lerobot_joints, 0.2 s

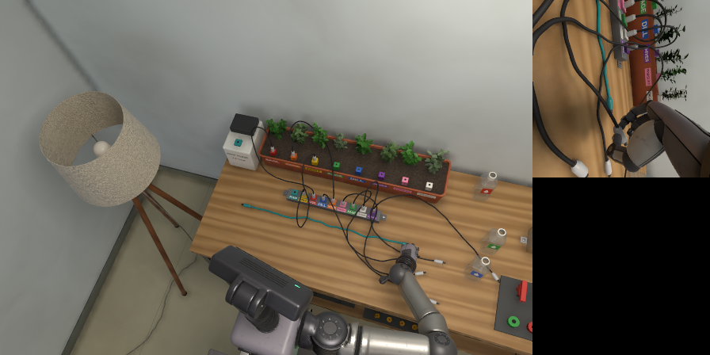R joints 76 84 68 114 14 41 -132, 454 -352 848, 16 -45 -88, 95 31 1, 2, tips 15 28 90, 16 48 91, 5 36 60, -8 34 54. Torso joints 821. Base. Camera -73 -231 2460, 38 27 -89, 33 -93 -15
{"j1.pos": 76.0, "j2.pos": 83.6, "j3.pos": 67.8, "j4.pos": 114.2, "j5.pos": 13.7, "j6.pos": 40.6, "j7.pos": -131.5, "grip.pos": 2, "thumb_x.pos": 14.6, "thumb_y.pos": 28.1, "thumb_z.pos": 89.6, "index_x.pos": 16.2, "index_y.pos": 48.3, "index_z.pos": 91.3, "middle_x.pos": 5.3, "middle_y.pos": 36.4, "middle_z.pos": 59.9, "ring_x.pos": -8.4, "ring_y.pos": 33.9, "ring_z.pos": 53.6, "t1.pos": 820.7, "forward.pos": 0.0, "left.pos": 0.0, "turn_left.pos": 0.0}

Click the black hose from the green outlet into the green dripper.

{"j1.pos": 84.7, "j2.pos": 90.4, "j3.pos": 72.1, "j4.pos": 119.1, "j5.pos": 31.6, "j6.pos": 42.8, "j7.pos": -144.5, "grip.pos": 0, "thumb_x.pos": 15.7, "thumb_y.pos": 34.0, "thumb_z.pos": 86.9, "index_x.pos": 17.0, "index_y.pos": 42.3, "index_z.pos": 88.2, "middle_x.pos": 5.3, "middle_y.pos": 36.4, "middle_z.pos": 57.0, "ring_x.pos": -8.4, "ring_y.pos": 33.8, "ring_z.pos": 52.0, "t1.pos": 820.7, "forward.pos": 0.0, "left.pos": 0.0, "turn_left.pos": 0.0}
